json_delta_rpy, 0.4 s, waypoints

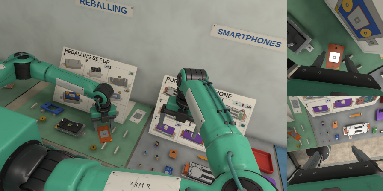R 417 -489 256, 0 0 -100, 0 -100 0, 110. L 502 -153 30, 1 1 -100, 61 -79 0, 64. Base. Camera -125 -486 793, 76 19 -61, 32 -94 11

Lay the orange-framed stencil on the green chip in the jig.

{"right": {"position": {"x": 0.0, "y": -0.2, "z": -0.1}, "rotation": {"roll": -0.1, "pitch": -0.1, "yaw": 0.0}}, "left": {"position": {"x": -0.2, "y": -0.4, "z": -19.9}, "rotation": {"roll": 0.0, "pitch": 0.5, "yaw": 0.0}}}
